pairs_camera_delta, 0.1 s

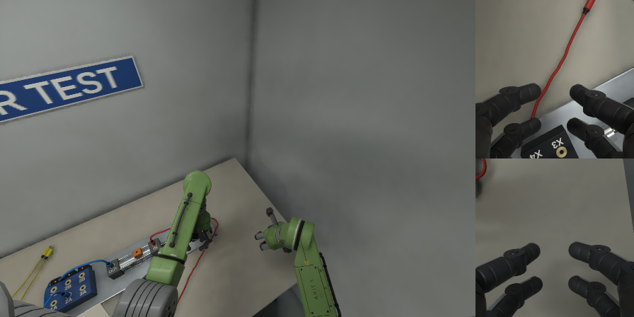R 110 282 766, -20 34 92, 88 -35 32, 26, tips 18 -21 146, 18 21 146, -18 21 146, -18 -20 146. L -148 297 735, -12 88 47, -99 -5 -15, 26, tips 18 21 147, 18 -21 147, -18 -21 147, -18 20 147. Base. Camera 873, 0 -68 -73

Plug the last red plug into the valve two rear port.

R: position x=+0 y=+0 z=+0 grip=+1 thumb thumb_x=+0 thumb_y=+0 thumb_z=+0 index index_x=+0 index_y=+0 index_z=+0 middle middle_x=+0 middle_y=+0 middle_z=+0 ring ring_x=+0 ring_y=+0 ring_z=+0 | L: position x=-15 y=+42 z=-21 rotation rx=-7.9 ry=+5.8 rz=+5.7 grip=+1 thumb thumb_x=+0 thumb_y=+0 thumb_z=+0 index index_x=+0 index_y=+0 index_z=+0 middle middle_x=+0 middle_y=+0 middle_z=+0 ring ring_x=+0 ring_y=+0 ring_z=+0 | base forward=+0 left=+0 turn_left=+0.0
